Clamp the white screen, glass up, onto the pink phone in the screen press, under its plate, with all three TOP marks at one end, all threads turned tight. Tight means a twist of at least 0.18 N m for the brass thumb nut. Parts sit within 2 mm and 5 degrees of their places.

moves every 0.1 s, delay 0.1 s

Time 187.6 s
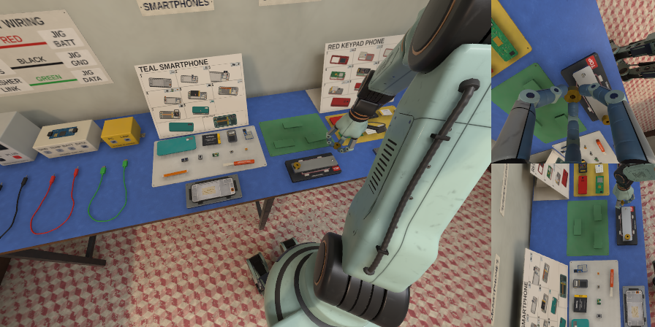C558 R588639353500600501430500428021t500482646i516509646m483510646e559518297

R500500488
hold
hold
hold
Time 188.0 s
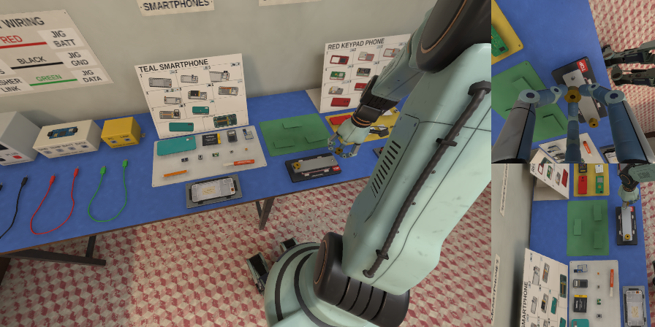C558 R588640349500600500434500425021t500482646i516509646m483510646e558516294

R501507500
R502513500
R502516500
R500515500
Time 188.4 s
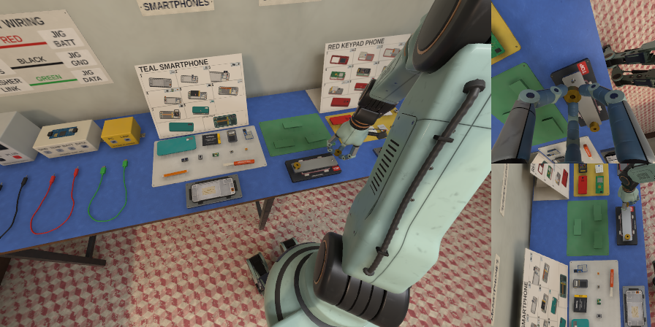C558 R588643349500600500434500425021t500482646i516509646m483510646e559517296

R499515500
R500515500
R500512500
R500507500
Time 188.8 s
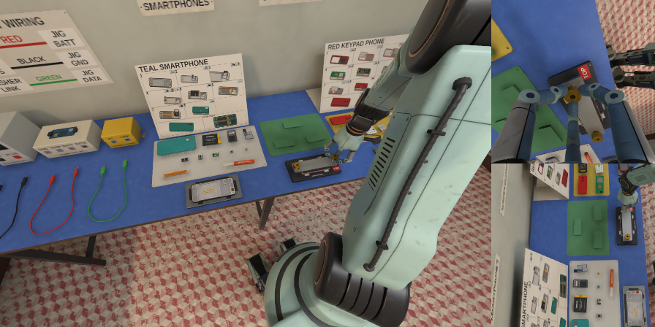C558 R588650349500600499434499425021t500482646i516509646m483510646e561520300

R500503500501501500500i487492493m513491493
R500502500
R500501500500503500500
R500500500500509500500
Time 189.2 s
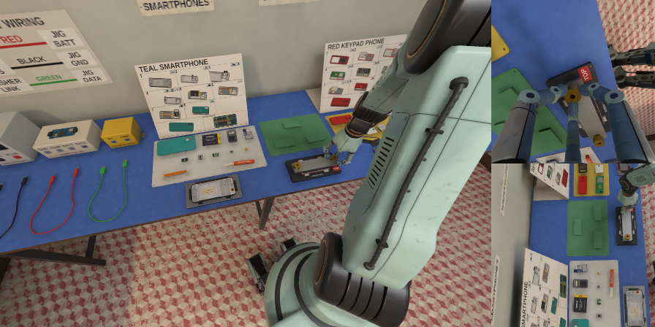C558 R588652349500600500433500426021t500482646i516509646m483509646e561521301

R500500500500529500500
R499500500500549500500
R499500500500557500500
R500500500500559500500
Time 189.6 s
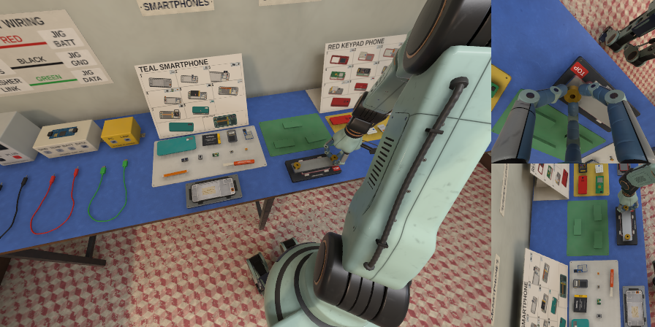C558 R588652349500600500405500469021t500481646i516509646m484510646e561521301

R500500500500559500500
R500500500500559500500
R500500500500559500500
R500501500500559501500i486494493m511490493
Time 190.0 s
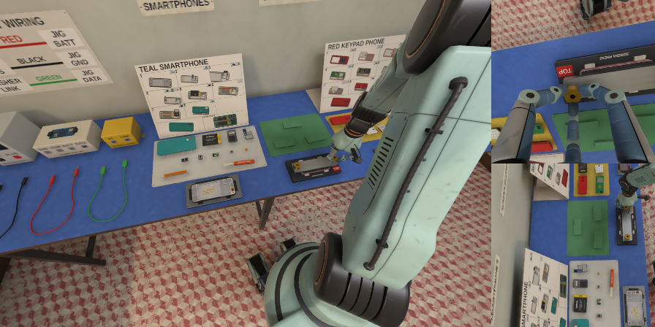C558 R588652349500600500416500555021t500481646i516509646m484510646e561521301

R500501501500560501500
R500500500500559500500
R500500500500558500500
R500500500501559500500
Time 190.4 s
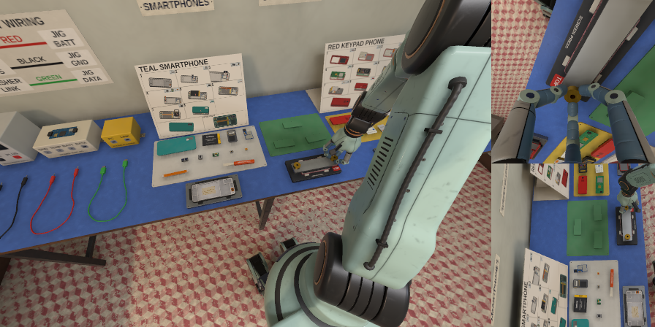C558 R588652349500600500491500600021t500482646i516510646m483509646e561521302

R500500500501559500500
R500500500500559500500
R501500500500559501500
R501500500501560501500
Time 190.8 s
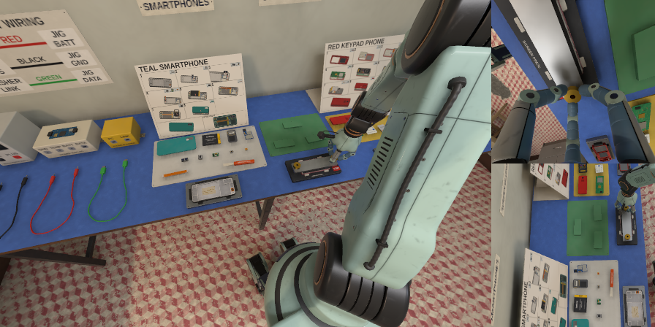C558 R588652349500600500572500570021t500482646i515510646m483509646e561521302

R500500500501560500500
R500500500500559500500
R500500500500559500500t500511495i487492493m512491493
R500500499500560500500
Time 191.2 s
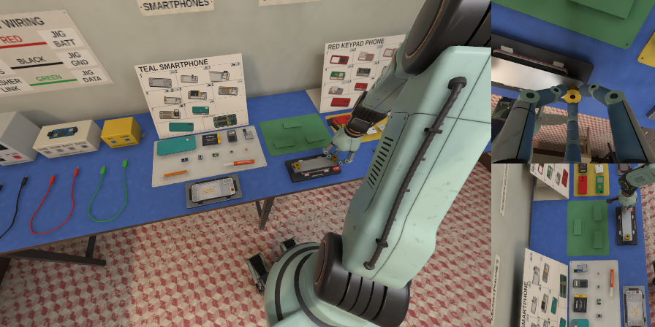C558 R588652349500600500599500487021t500482646i515510646m483509646e561521302

R500500499500559500500
R500500499501559500500
R500500499501559500500
R500500500500559500500
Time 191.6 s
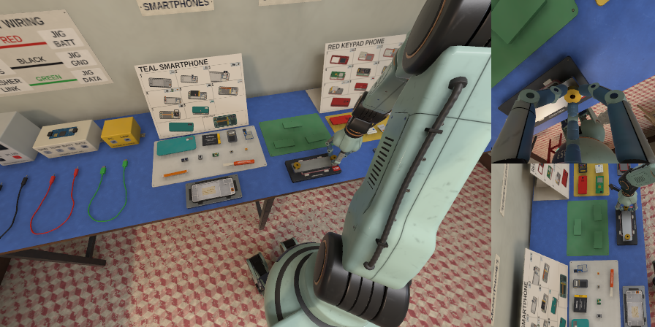C558 R588652349500600500552500415021t500481646i516509646m483509645e561521302

R500500500500560500500
R499500500500554500500
R499500500500534500500
hold
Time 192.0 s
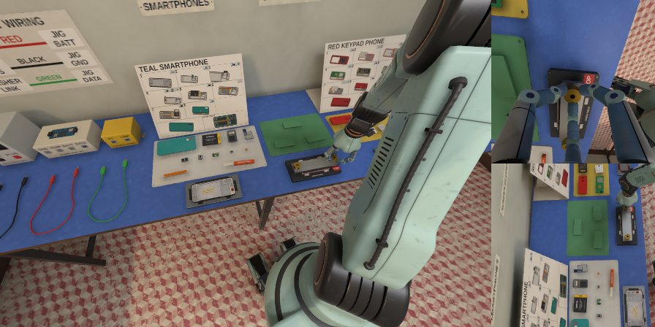C558 R588652349500600500472500404021t500481646i516509646m483509645e561521302

R500500500
R500500500500500500500
Rt500509496i490494495m509493496
Rt500503499i496498499m503498499
R500500500500499500500t500499500i501501500m499500500
R500501500500496500500t500497500i503502500m497501500
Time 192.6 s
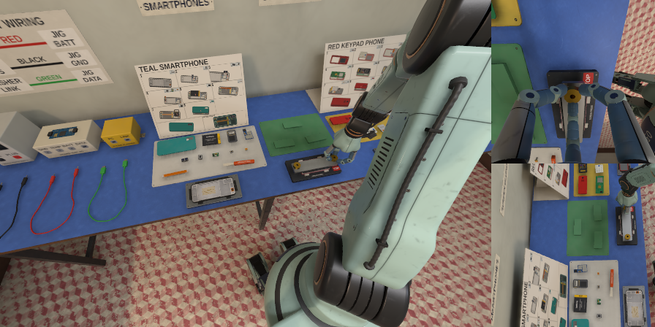C558 R588652349500600500468500405023t500481646i516509646m483510646e561521302

R500501500500490500500t500497500m497501500
R500501500500471500500m498501500
R500500500500452500500t500498500i502501500m500501500
R499500500500444500500t500498500i502501500m500501500
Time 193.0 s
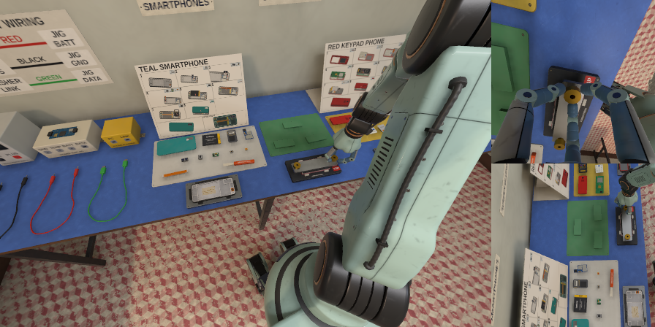C558 R588652349500600500500500400029t500478646i519511646m480511646e561521302

R499500501500442500500
R500501501500442500500m499501500
R500501500500442500500
R500500500500441499500i501500500m499501501
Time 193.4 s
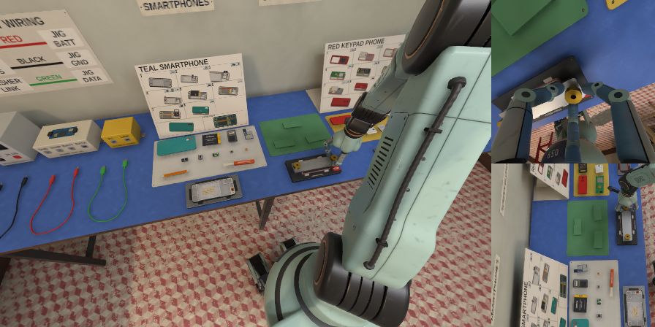C558 R588652349500600500577500436031t500476646i521512646m480512646e561521302

R500500500500441499500
R500500500500441500500
R500500500499441500500
R501500500499440500500
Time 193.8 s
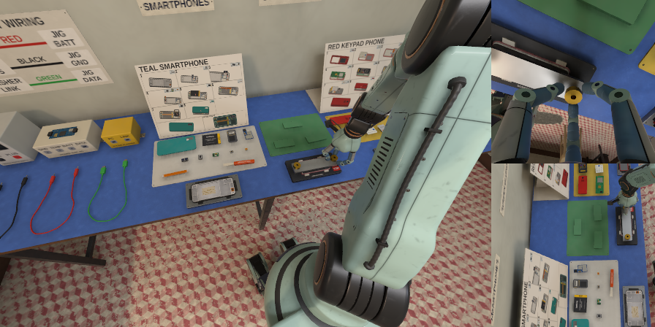C558 R588652349500600500598500520033t500476646i521512646m479513647e561521302

R500500500500441500500
R500500500500441500500
R500500500500441500500
R500500500499441500500
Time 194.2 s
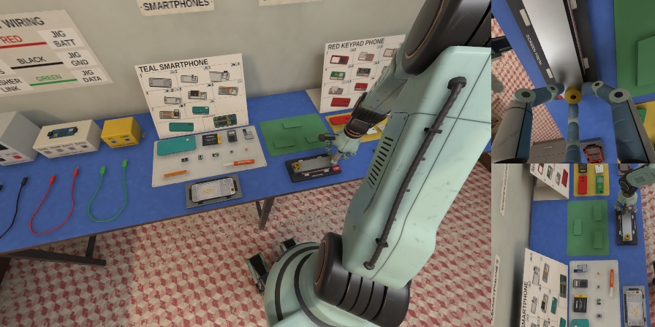C558 R588652349500600500546500589033t500476646i521512646m479513647e561521302

R500500500499441499500
R500500500500442500500
R500500500500442500500
R500500500500442500500
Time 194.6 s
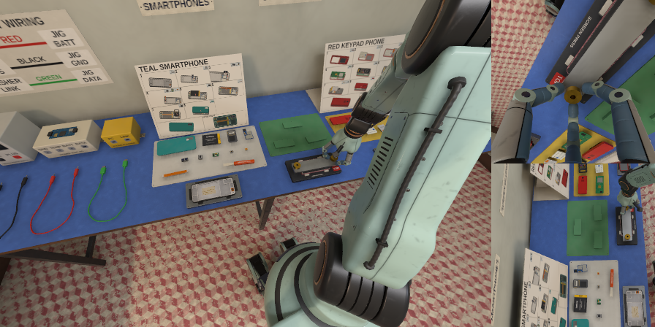C558 R588652349500600500459500591033t500476646i521512646m479513647e561521302

R500500500500442500500
R500500500500440499500
R500500500500441499500
R500500500499441500500
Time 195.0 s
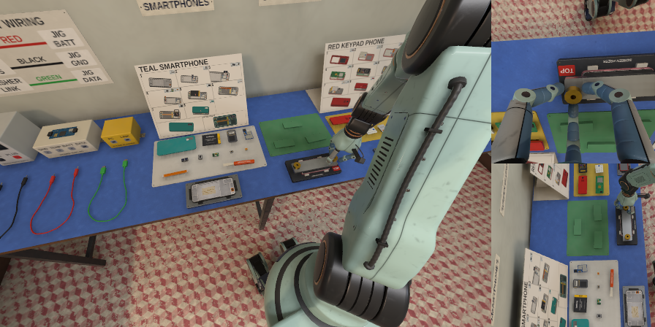C558 R588652349500600500403500525033t500476646i521512646m479513647e561521302

R500500500499442500500
R500500500500441500500
R500500500500445500500
R500500500500466499500
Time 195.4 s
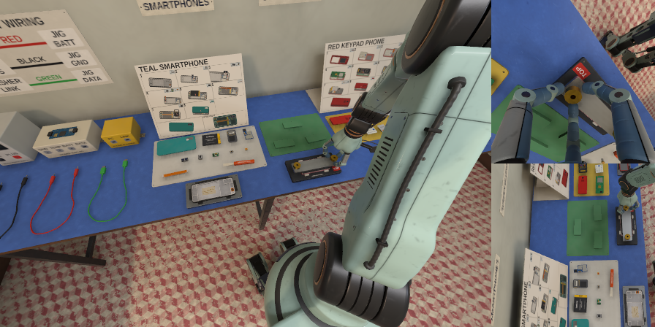C558 R588652349500600500419500441033t500476646i521512646m479513647e561521302

R500500500500488500500
hold
hold
Rt500505500i496498500m505497500
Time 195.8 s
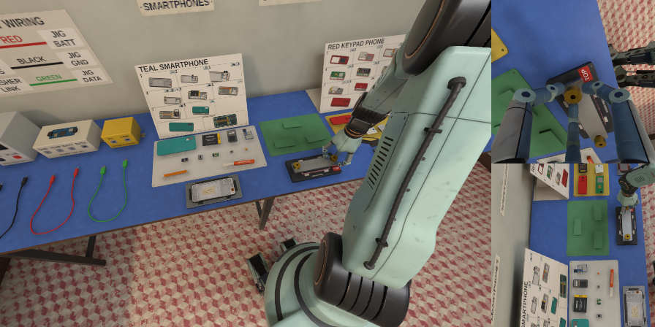C558 R588652349500600500432500426033t500476646i521512646m479513647e561521302

R500500500500501500500
R500500500500502500500t500505500m505497500
R500500500500502500500t500501500i496498500m505497500
R500500500500503500500t500499500m501499500
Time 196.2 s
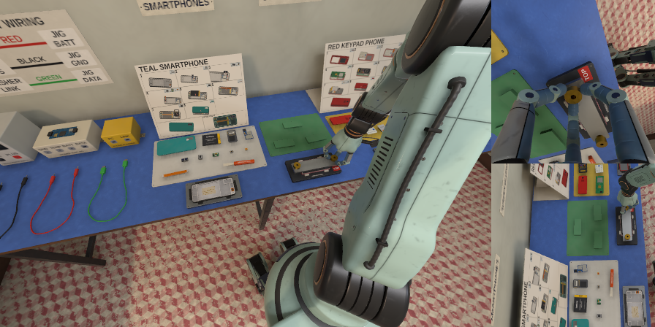C558 R588652349500600500431500428025t500480647i518510646m483511647e561521302

R500500500500509500500t500501500i499500500m502498499
R500500500500529500500t500507497i494497497m508495496
R500500500500548500500t500511496i490495495m512492494
R500500500500556500500t500508497i491496496m510493495
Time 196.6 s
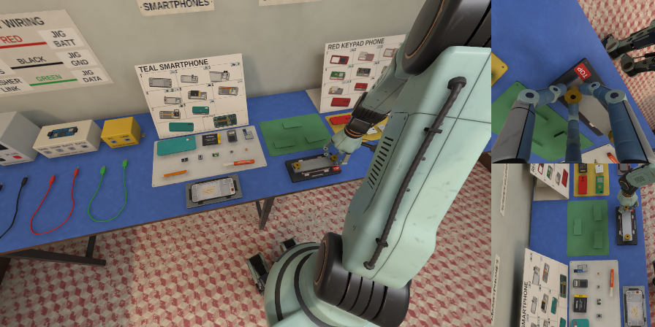C558 R588652349500600500412500452023t500480647i518509646m484510647e561521302

R500500500500559500500t500508497i489496495m511492494
R500500500500560500500t500509496i488495494m512491493
R500500500500560500500t500511495i486495493m513490492
R500500500500559500500i485494492m515489491
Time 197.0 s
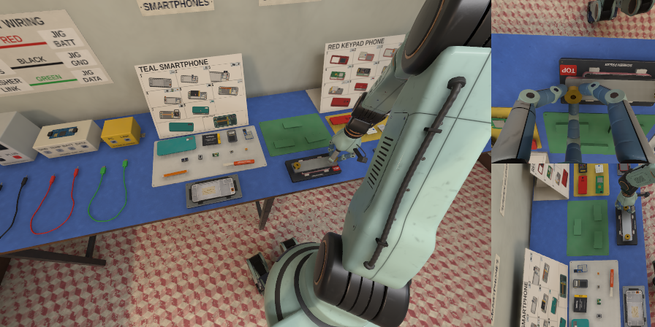C558 R588653349500600500407500538022t500481646i517508646m485510647e561521302

R500500500501559500500t500512495
R500500500501560500500
R500500500500560500500i485495493
R500500500500559501500
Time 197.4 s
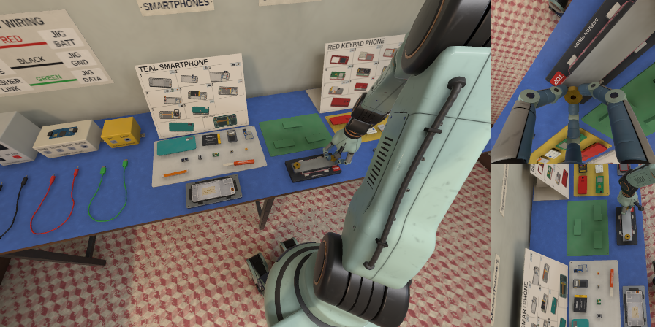C558 R588653349500600500472500596021t500482646i517508646m485510647e561521302

R500500500501559501500
R500500500500560500500
R500500500500559500500
R500500500501560500500
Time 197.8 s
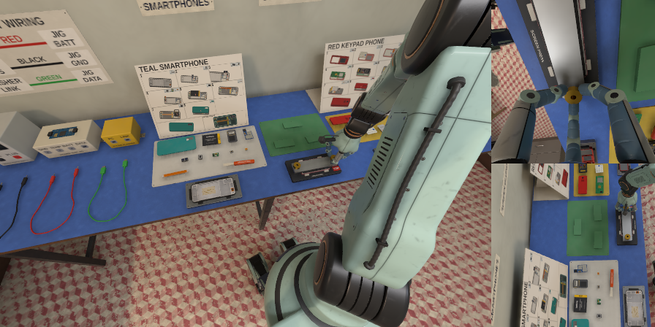C558 R588653349500600499557500582021t500482646i517508646m485510647e561521302

R500500500501559500500
R500500500500559500500
R500500500500559501500t500511495i484496493m514488491
R500500500501558500500
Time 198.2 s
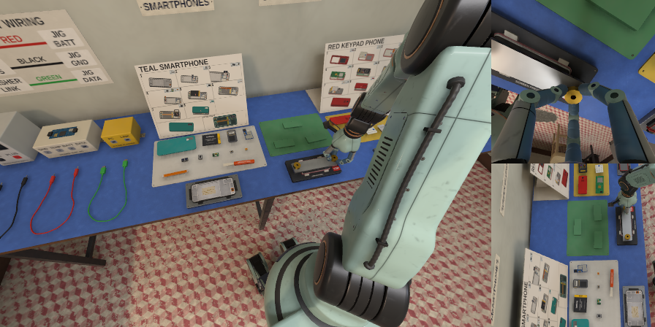C558 R588653349500600499600500507021t500482646i517508646m485510647e561521302

R501500500501560500500
R500500500500560500500
R500500500500559500500
R500500499500559500500
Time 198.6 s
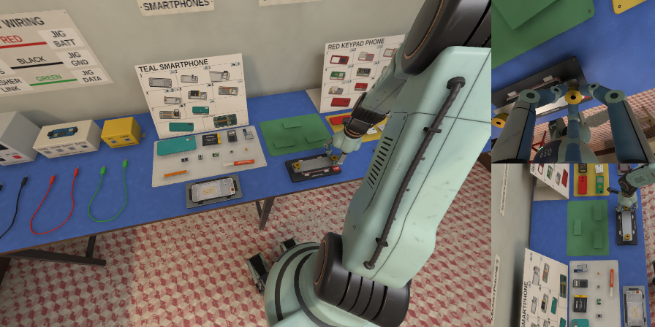C558 R588653349500600500567500426021t500482646i516509646m484510647e561522302

R500500499501559500500
R500500499500559500500
R500500500500555500500
R500500500500535500500
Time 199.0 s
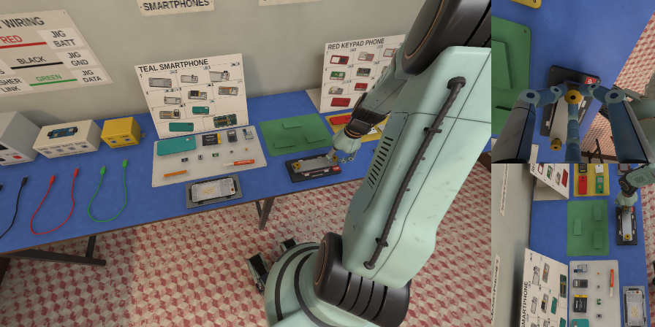C558 R588653349500600500486500401021t500482646i516509646m484509647e561521302

hold
Rt500510496i488496495m513491493
Rt500508497i490498496m511492495
Rt500506498i492498497m508494496
Rt500502499i497499499m503498499
R499500500500499500500t500499500i501500500m499500500
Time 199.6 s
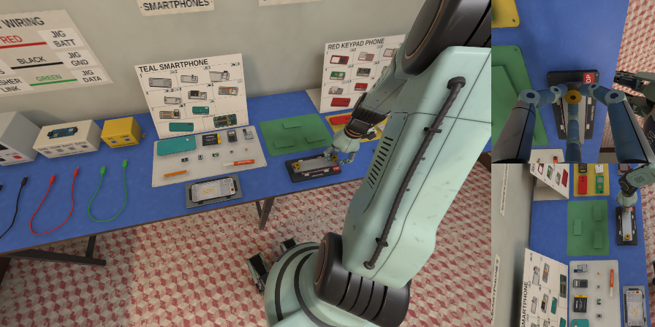C558 R588653349500600500466500406022t500481647i516509646m483510647e561521302

R499500500500496500500t500497500i503501500m498501500
R500500500500491500500t500496500i503502500m496502500
R500500500500472500500
R500500500500452500500m497502500
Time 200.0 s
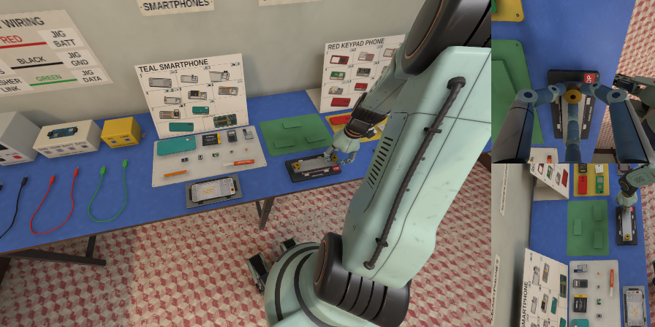C558 R588653349500600500478500402028t500477647i519510646m481511647e561521302

R500499500500443500500i501501500
R500499500500441500500t500499500i501501500
R500500500500441499500
R500500500500442499500m500500499
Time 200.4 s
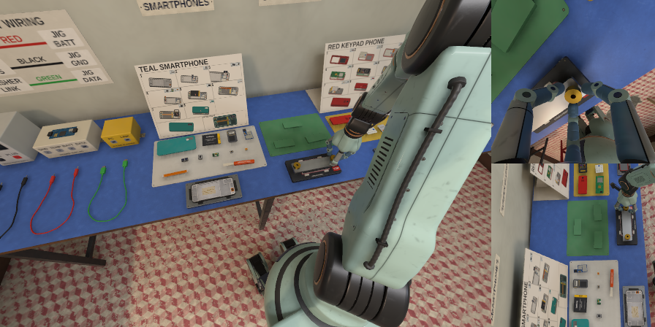C558 R588652349500600500559500420032t500476647i521512646m479512647e561521302

R500500500500441500500
R500500500499440500500
R500500500499440500500
R500500500500441500500
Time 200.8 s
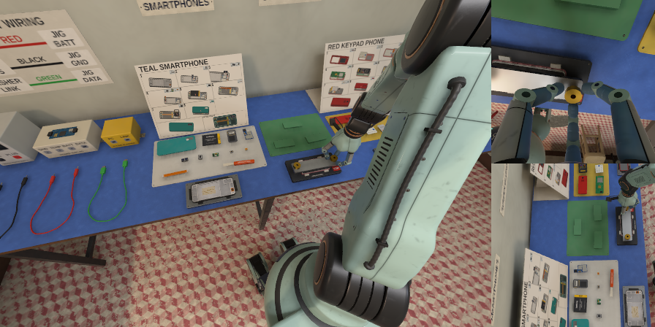C558 R588652349500600500600500497033t500476647i521512646m479512646e561521302

R500500500500442500500
R500500500500442500500
R500500500500440500500
R500500500499441500500
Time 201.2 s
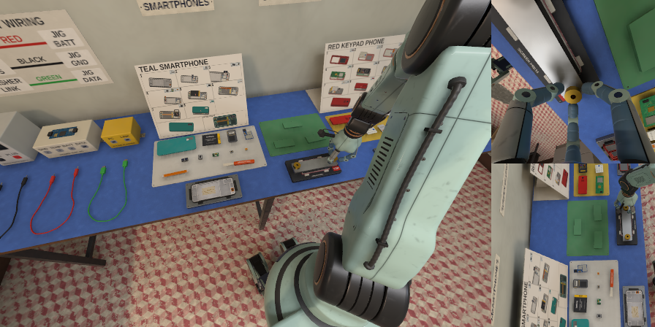C558 R588652349500600500566500575033t500476647i521512646m479512646e561521302

R500500500499441499500
R500500500500441500500
R500500500500440500500
R500500500500441500500
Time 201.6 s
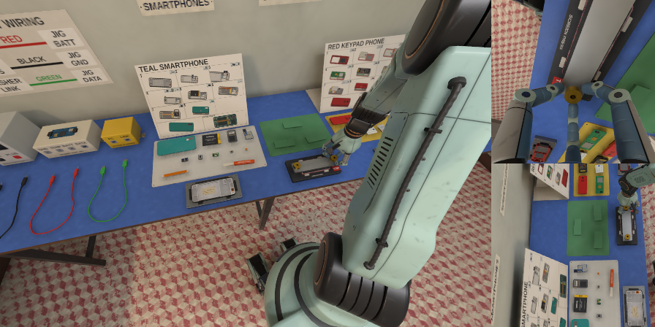C558 R588652349500600500482500598033t500476647i521512646m479512646e561521302

R500500500500441499500
R500500500500441499500
R500500500499441500500
R500500500499440500500
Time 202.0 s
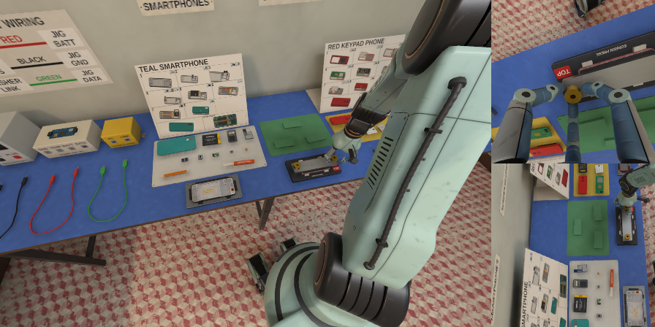C558 R588652349500600500412500548033t500476647i521512646m479512646e561521302

R500500500500440500500
R500500500500441500500
R500500500500442499500
R500500500500445499500
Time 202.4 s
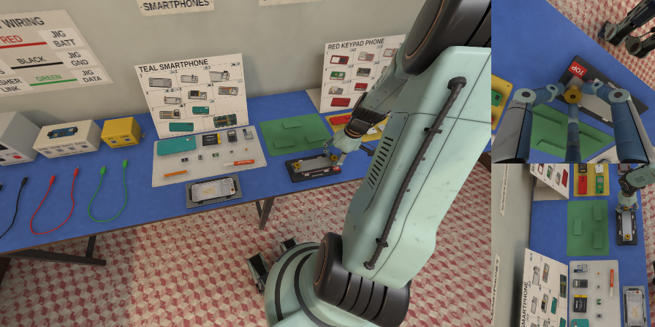C558 R588652349500600500408500461033t500476647i521512646m479512646e561521302

R500500500500466500500
R500500500500488500500
hold
R500500500500500500500
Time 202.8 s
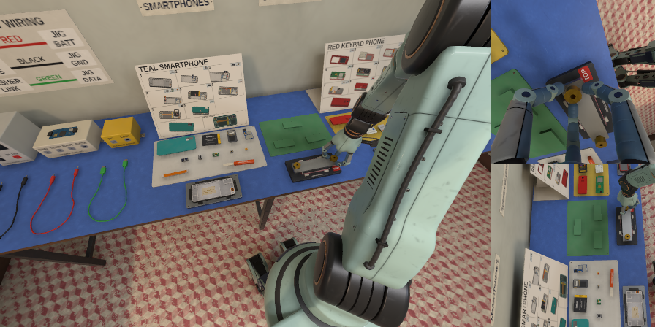C558 R588652349500600500432500427033t500476647i521512646m479512646e561521302

hold
R500500500t500506500i496498500m504498500
hold
R500500500500501500500t500506500i496498500
R500500500500502500500t500501500i496498500m504498500
R500500500500502500500i500499500m504498500
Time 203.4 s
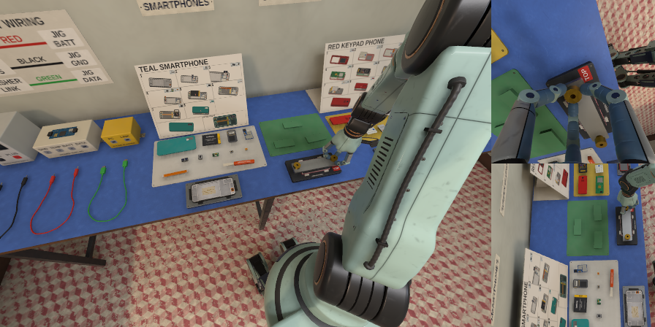C558 R588652349500600500431500427025t500480647i518510647m482511646e561521302

R500501500500504500500t500506498i495497498m505497498
R500501500500509500500t500511496i490494495m509494495
R500500500500528500500t500513494i487493493m512492493
R500500499500548500500i486493493
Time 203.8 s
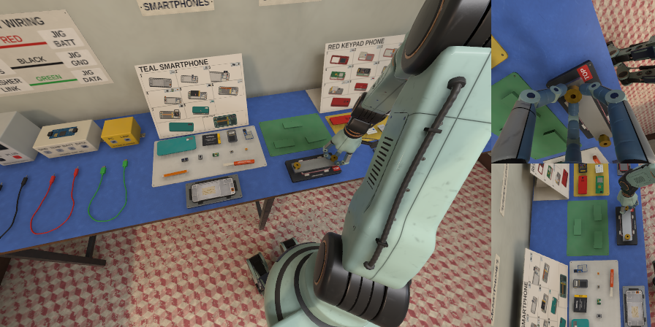C558 R588653349500600500426500433023t500481647i517509647m484510646e561521302

R500500499500557500500t500512494m512492493
R499500499500558500500t500512494i486492492m513491492
R499500499501560500500
R500500499501559501500
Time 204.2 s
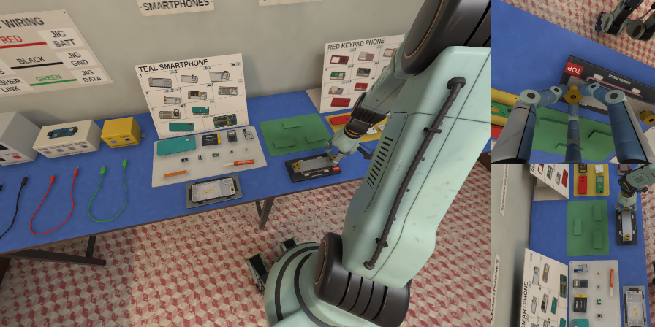C558 R588653349500600500400500506021t500482647i516509646m484510646e561521302

R500500500500559501500
R499500500500559501500
R499499500500559500500
R500499500500559500500
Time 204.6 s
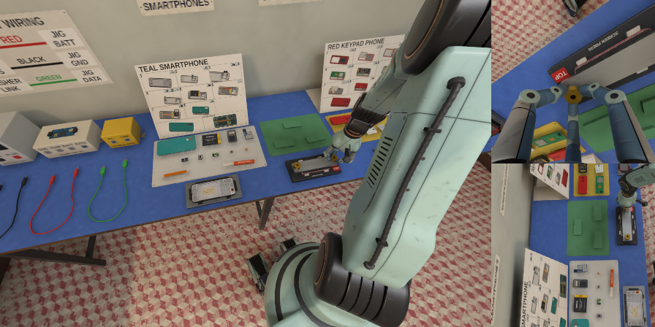C558 R588653349500600500442500582021t500482646i516509646m483510646e561521302

R500500500500558500500
R499500500501558500500
R499499500501560500500
R500499500501559501500
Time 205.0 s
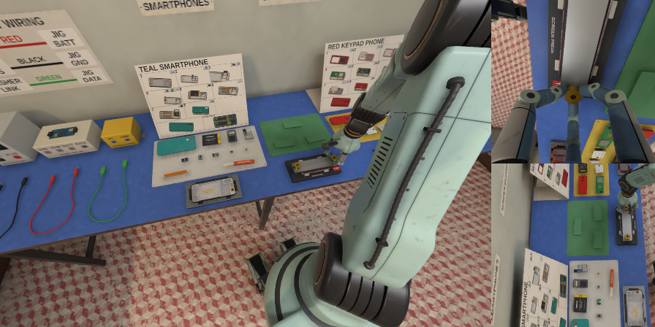C558 R588653349500600500527500596021t500482646i516510646m483510646e561521302

R500500500501559501500
R500500500500559500500
R500499500500559500500
R500499500500559500500
